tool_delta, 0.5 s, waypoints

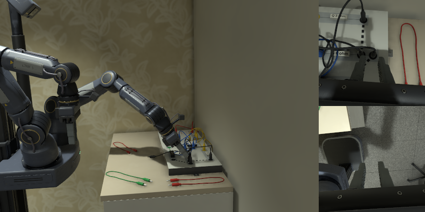R -304 306 992, 0 100 0, 8 0 -100, 25. L 99 487 1305, 57 82 2, 5 -1 -100, 25. Base. Camera 1371, -1 20 98, 100 3 0

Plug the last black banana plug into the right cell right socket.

R500500500500500500500 L476448427492455520500 B500500500
